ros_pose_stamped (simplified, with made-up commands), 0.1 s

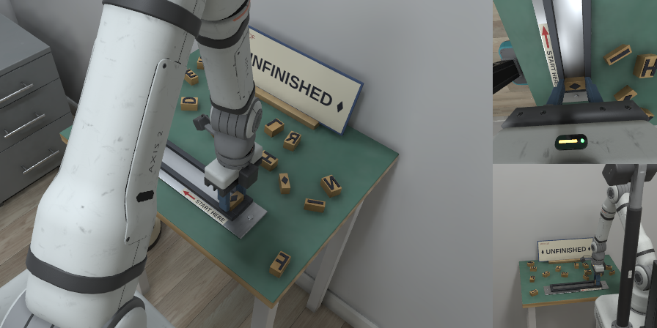R 443 131 31, 0 0 -100, 100 3 0, 39. Camera 36 -217 745, 52 41 -75, 66 -75 5
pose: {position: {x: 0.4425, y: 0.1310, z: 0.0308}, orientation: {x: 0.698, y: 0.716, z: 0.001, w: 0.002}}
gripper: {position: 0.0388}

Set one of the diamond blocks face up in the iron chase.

pose: {position: {x: 0.4426, y: 0.1301, z: 0.0284}, orientation: {x: 0.698, y: 0.716, z: 0.002, w: 0.002}}
gripper: {position: 0.0303}
